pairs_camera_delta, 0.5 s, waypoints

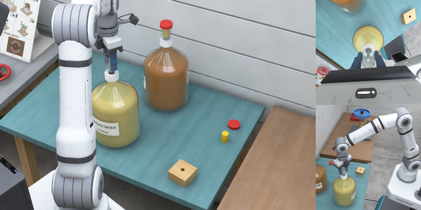R -152 -135 1704, 2 75 66, 45 58 -67, 37. Camera 1353, -1 -75 -67

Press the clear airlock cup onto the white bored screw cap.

position x=+0 y=+15 z=+13 grip=-9
